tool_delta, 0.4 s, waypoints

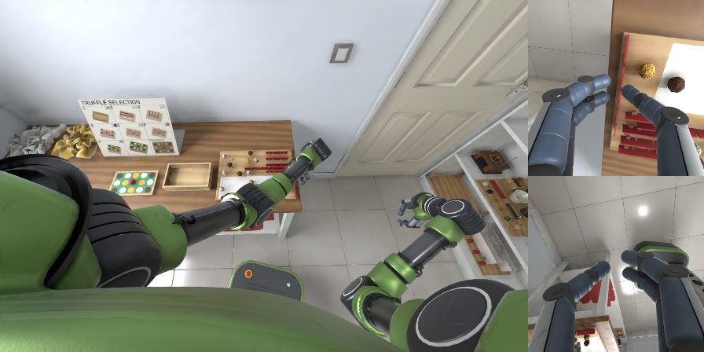R 534 743 237, 0 100 0, -6 0 -100, 13, tips 0 -16 145, 12 15 147, -12 15 147. L 155 827 446, 10 99 1, -99 10 -3, 14, tips 0 16 145, 12 -15 147, -12 -15 147. Base. Camera 1709, 0 87 49, 100 0 0

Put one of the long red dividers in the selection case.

R499500500500500500501t500500501i500500500m500500500 L497509547500500500501t500500500i500500500m500500500 B500500500
